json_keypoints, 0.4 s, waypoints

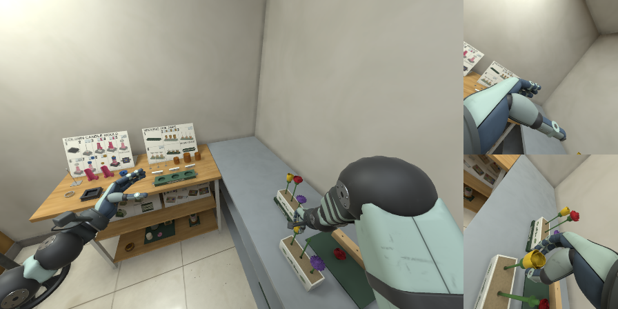R 544 -222 197, -1 0 -100, 100 -6 -1, 36, tips 12 15 104, 22 63 105, 4 65 105, -8 37 47. L 456 305 460, 56 -82 9, -81 -57 -14, 81, tips 13 10 103, 18 -89 104, 3 -89 105, -11 -90 102. Base. Camera 143 11 770, 84 8 -53, 10 -100 0
{"right": {"points": [545.9, -221.8, 316.7, 516.4, -220.5, 197.1, 572.4, -223.7, 196.4], "thumb": [12.1, 15.1, 104.1], "index": [21.6, 63.1, 105.3], "middle": [3.9, 64.6, 105.3], "ring": [-8.4, 36.6, 47.1]}, "left": {"points": [388.5, 403.6, 448.6, 414.9, 276.3, 452.9, 496.6, 333.4, 466.6], "thumb": [12.6, 10.3, 103.3], "index": [17.8, -89.0, 104.3], "middle": [3.3, -89.5, 105.3], "ring": [-10.6, -90.1, 102.1]}, "base": [0.0, 0.0, 0.000]}

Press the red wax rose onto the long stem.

{"right": {"points": [538.7, -248.1, 350.7, 499.6, -245.1, 229.3, 585.8, -251.6, 232.2], "thumb": [12.6, -0.2, 104.2], "index": [19.8, 80.3, 105.3], "middle": [5.2, 81.2, 105.4], "ring": [-8.3, 34.6, 54.4]}, "left": {"points": [388.3, 404.1, 448.5, 414.7, 276.7, 452.7, 496.3, 333.8, 466.6]}}
